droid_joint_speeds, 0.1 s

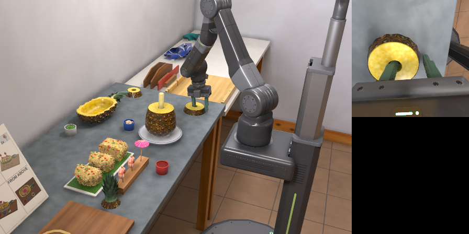R joints 29 47 102 -6 38 67, 376 -262 868, -14 0 -99, -99 0 14, 53. Torso joints 513. Base. Camera -130 1545 1807, 29 -83 -47, -93 -35 4

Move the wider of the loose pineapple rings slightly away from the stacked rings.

[0.01, 0.01, -0.04, -0.01, 0.03, -0.08, 0.88, 0.000, 0.000, 0.000, 0.00]
